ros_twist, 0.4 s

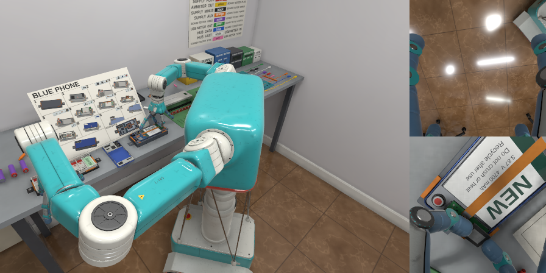R 364 -156 35, 5 6 -100, 80 -61 0, 18, tips 0 -16 111, 91 0 113, 0 15 111, -92 0 113. L 422 412 156, 0 0 -100, 0 -100 0, 126, tips 0 73 123, 73 0 123, 0 -73 123, -73 0 123. Base. Camera -12 762 729, 11 -78 -62, -98 -19 6

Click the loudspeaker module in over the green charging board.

right_twist: {linear: {x: 0.000, y: -0.001, z: -0.014}, angular: {x: 0.00, y: 0.00, z: 0.00}}
right_gripper: {position: 0.016}
right_thumb: {thumb_x: 0.000, thumb_y: 0.000, thumb_z: 0.000}
right_index: {index_x: 0.000, index_y: 0.000, index_z: 0.000}
right_middle: {middle_x: 0.000, middle_y: 0.000, middle_z: 0.000}
right_ring: {ring_x: 0.000, ring_y: 0.000, ring_z: 0.000}
left_twist: {linear: {x: 0.000, y: 0.000, z: 0.000}, angular: {x: 0.00, y: 0.00, z: 0.00}}
left_gripper: {position: 0.126}
left_thumb: {thumb_x: 0.000, thumb_y: 0.000, thumb_z: 0.000}
left_index: {index_x: 0.000, index_y: 0.000, index_z: 0.000}
left_middle: {middle_x: 0.000, middle_y: 0.000, middle_z: 0.000}
left_ring: {ring_x: 0.000, ring_y: 0.000, ring_z: 0.000}
cmd_vel: {linear: {x: 0.000, y: 0.000}, angular: {z: 0.000}}
